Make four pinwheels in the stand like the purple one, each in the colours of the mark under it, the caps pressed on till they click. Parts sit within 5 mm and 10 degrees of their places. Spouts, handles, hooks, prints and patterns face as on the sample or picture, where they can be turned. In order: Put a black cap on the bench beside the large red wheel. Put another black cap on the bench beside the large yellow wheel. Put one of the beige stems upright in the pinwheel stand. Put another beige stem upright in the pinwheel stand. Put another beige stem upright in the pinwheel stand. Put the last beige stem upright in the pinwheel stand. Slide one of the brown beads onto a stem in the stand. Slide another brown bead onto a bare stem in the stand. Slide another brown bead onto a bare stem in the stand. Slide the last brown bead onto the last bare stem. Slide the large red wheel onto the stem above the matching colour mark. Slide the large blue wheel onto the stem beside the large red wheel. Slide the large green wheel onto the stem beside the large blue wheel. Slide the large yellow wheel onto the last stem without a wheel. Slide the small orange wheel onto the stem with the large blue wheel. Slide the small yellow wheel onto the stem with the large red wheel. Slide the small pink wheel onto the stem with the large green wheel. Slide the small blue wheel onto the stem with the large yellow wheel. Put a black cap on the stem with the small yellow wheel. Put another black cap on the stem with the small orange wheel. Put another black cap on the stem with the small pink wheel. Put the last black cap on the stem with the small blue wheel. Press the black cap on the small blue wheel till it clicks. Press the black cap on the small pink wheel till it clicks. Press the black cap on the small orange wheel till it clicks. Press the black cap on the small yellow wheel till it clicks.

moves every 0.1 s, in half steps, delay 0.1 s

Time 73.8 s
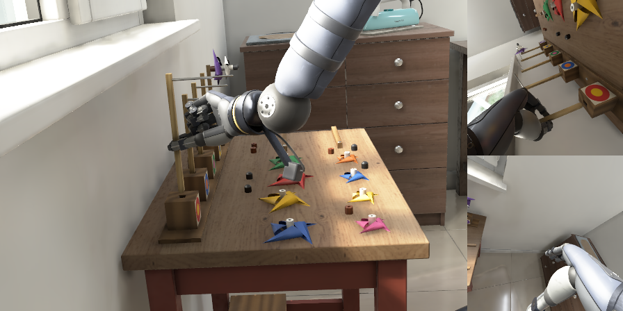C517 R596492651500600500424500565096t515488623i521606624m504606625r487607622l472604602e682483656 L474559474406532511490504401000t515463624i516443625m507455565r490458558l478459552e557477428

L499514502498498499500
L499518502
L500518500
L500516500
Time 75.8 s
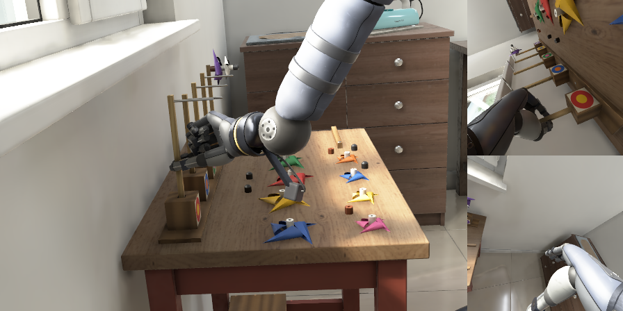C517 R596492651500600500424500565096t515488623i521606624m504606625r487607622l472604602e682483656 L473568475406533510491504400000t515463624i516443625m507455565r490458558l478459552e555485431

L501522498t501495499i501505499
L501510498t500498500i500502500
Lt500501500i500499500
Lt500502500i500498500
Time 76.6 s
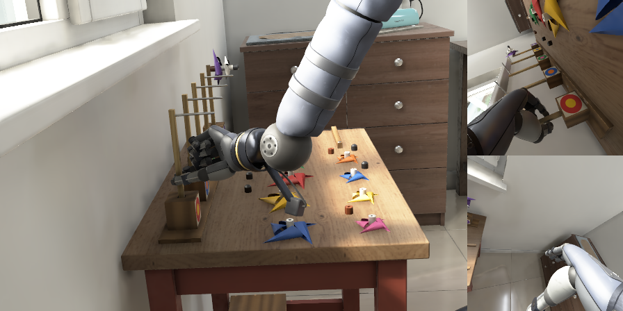C517 R596492651500600500424500565096t515488623i521606624m504606625r487607622l472604602e682483656 L473574475406533510491504400004t515466624i516440625m507455565r490458558l478459552e554489432

Li500499500m500500504r500503504l501502505
Lm500499504r500502503l501501504
Lm499499503r500500502l500500502
L500500500r500500502l500500502
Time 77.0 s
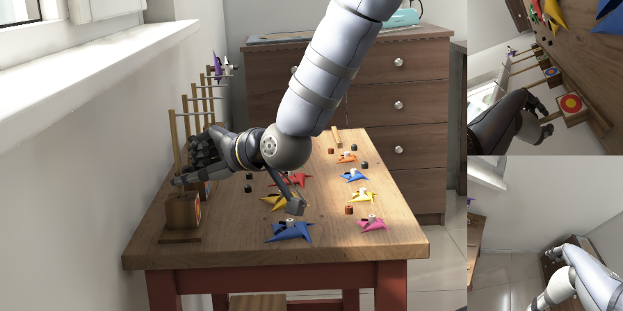C517 R596492651500600500424500565096t515488623i521606624m504606625r487607622l472604602e682483656 L473574475406533510491504400008t515469624i515437626m507456569r490461562l478460557e554489432

L504500501m500500502r500500502
L521500499m500500502r500500502
L542500496
L559500494m500501501r500499501l501500501
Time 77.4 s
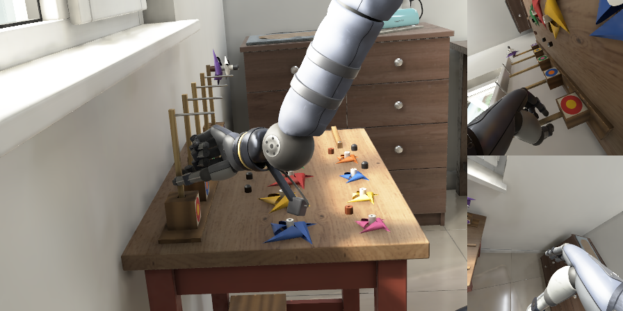C517 R596492651500600500424500565096t515488623i521606624m504606625r487607622l472604602e682483656 L475574475406533510491504400008t515469624i515437626m506455572r490461564l478460559e555488432

L572498495m500501501r500499501
L576500496r500499501
L575500494r500500501
L569500495m500500501
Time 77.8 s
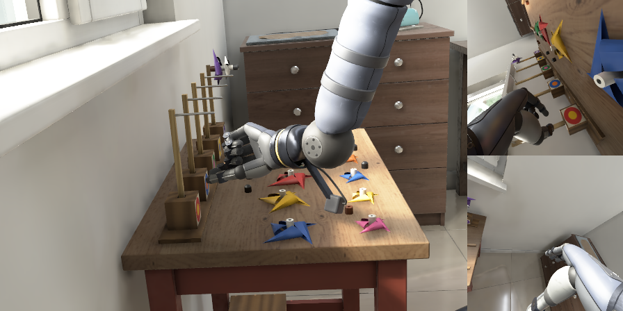C517 R596492651500600500424500565096t515488623i521606624m504606625r487607622l472604602e682483656 L490574473406533509491504400007t515469624i515437626m506456574r490460565l479460560e557483429

L563500495
L549500497
L533500498
L517502498
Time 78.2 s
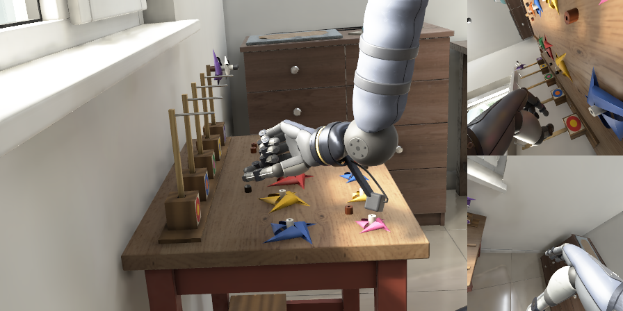C517 R596492651500600500424500565096t515488623i521606624m504606625r487607622l472604602e682483656 L504573472406533509491504400007t515469624i515437626m506456574r490460566l479460560e558480427

hold
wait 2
Li500499500
Lt500505501i500493501m500500504
Lt500518503i500479502m499496522
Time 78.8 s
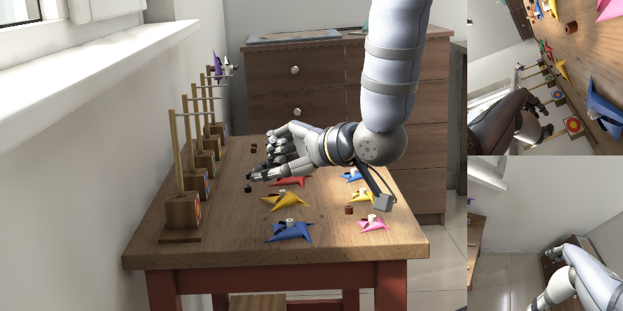C517 R596492651500600500424500565096t515488623i521606624m504606625r487607622l472604602e682483656 L506574472406533510491504400007t515469624i515437626m506456574r490460566l479460560e558479427

Lt500532502i502468501m498473543
Lt500536498i505467498m498447544
Lt501526496i506477496m500444527
Li506489497m502464507
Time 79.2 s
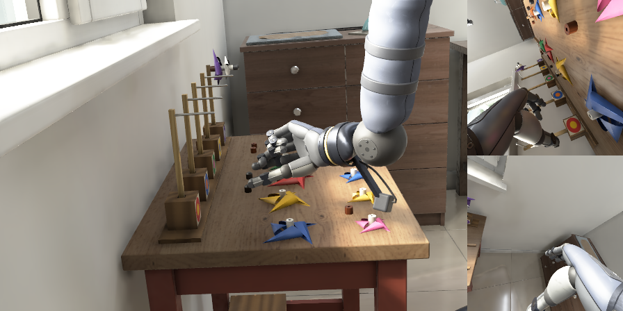C517 R596492651500600500424500565096t515488623i521606624m504606625r487607622l472604602e682483656 L506574472406533510491504400064t515498626i517405627m504433617r490460566l479460560e558479427

Lm502483500
hold
hold
hold
